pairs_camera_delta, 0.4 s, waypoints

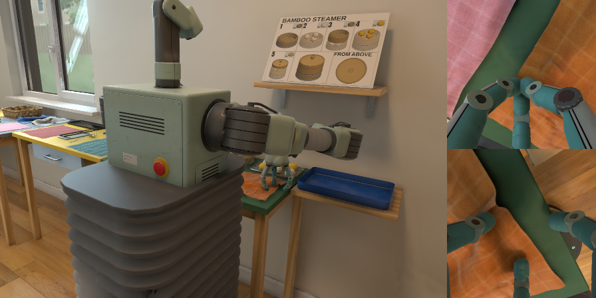R 201 141 1184, 0 96 27, -4 27 -96, 61, tips 0 -39 147, 34 20 147, -33 19 147. L 7 82 1290, -12 94 33, 88 -5 47, 0, tips 0 5 147, 3 -4 148, -11 -6 147. Base. Camera 484, 3 -96 -28

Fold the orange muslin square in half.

R: position x=+1 y=+7 z=+7 grip=+1 thumb thumb_x=+0 thumb_y=+0 thumb_z=+0 index index_x=+0 index_y=+0 index_z=+0 middle middle_x=+0 middle_y=+0 middle_z=+0 | L: position x=+9 y=+6 z=+0 grip=+48 thumb thumb_x=+0 thumb_y=-31 thumb_z=-24 index index_x=-38 index_y=+24 index_z=-40 middle middle_x=+37 middle_y=+21 middle_z=-35 | base forward=+0 left=+0 turn_left=+0.0
